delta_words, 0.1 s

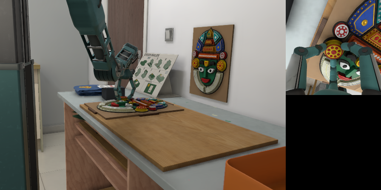R -96 249 1287, 0 100 0, 49 0 -87, 43, tips 0 -28 152, 27 15 153, -27 15 153. Base. Camera 302, 1 18 98, 100 -3 0

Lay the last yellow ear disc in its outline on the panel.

R left 1 down 7 away 1 tipaway 0 close 15t500505498i492496497m507496497 B500500500
